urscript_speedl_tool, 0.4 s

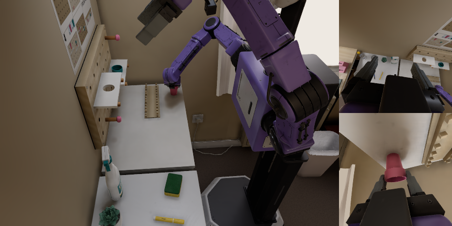R 9 911 1275, 7 76 64, -99 0 11, 55. L -62 239 562, -71 71 -4, -6 0 100, 94. Base. Camera 1723, -1 67 74, 100 2 0

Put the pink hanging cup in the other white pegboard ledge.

speedl(in_tool([-0.028, 0.038, -0.139, -0.19, -0.01, -0.22]), a=5) # right
rq_move(132) # right
speedl(in_tool([0.000, 0.000, 0.000, 0.00, 0.00, 0.00]), a=5) # left
rq_move(0) # left
set_base([0.000, 0.000, 0.000])
